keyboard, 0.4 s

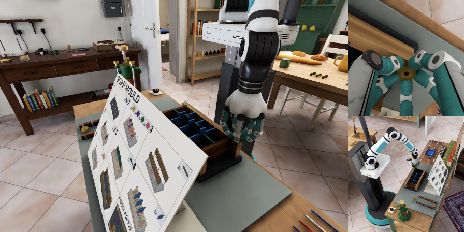R 195 328 427, 0 100 0, 10 0 -99, 20, tips 0 -17 146, 17 -5 145, 11 16 145, -10 15 146, -18 -5 145. Base. Camera 441, 0 52 86, 100 0 0

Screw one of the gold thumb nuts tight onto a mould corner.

> s1 e45 x15 index 1 2 1 little 0 -1 0
